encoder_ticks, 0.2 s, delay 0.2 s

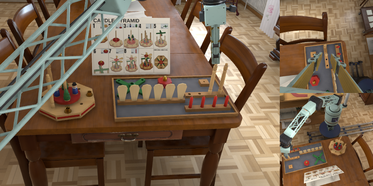R joints 47 56 48 -11 70 -120, 716 -822 984, -5 -20 -98, -97 25 0, 40. Torso joints 34. Base. Camera -358 -345 1544, 82 -11 -57, -11 -99 4
2583,2689,2589,1926,2846,688,40,34,0,0,2048

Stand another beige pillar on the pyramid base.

2582,2687,2607,1922,2823,694,40,33,0,0,2048
